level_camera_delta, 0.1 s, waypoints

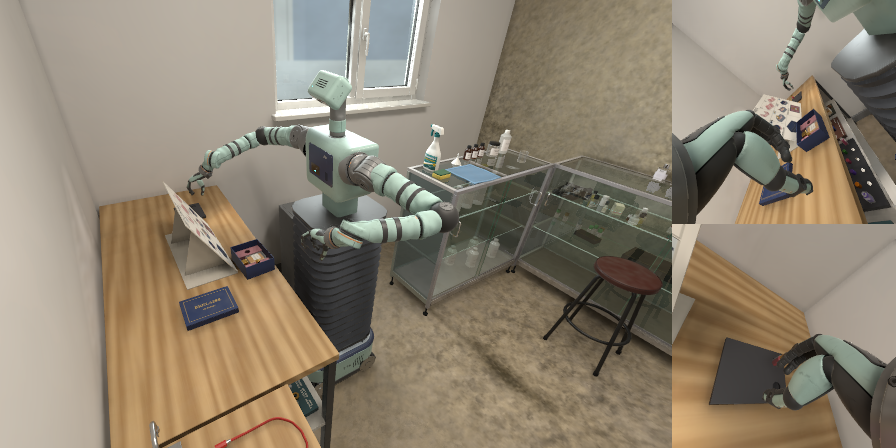R -649 744 1479, -1 100 -1, -100 -1 3, 34, tips 13 16 105, 18 62 106, 3 62 105. L -44 632 885, -27 94 21, 74 34 -58, 33, tips 12 0 104, 16 -27 85, 1 -64 103. Base. Camera 864, 2 51 86, 100 -5 0

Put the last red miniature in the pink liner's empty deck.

R400510530501512500499t500501500i501499500m500499500 L500500499500500500501t500500500i499500500m500501500 B500501500
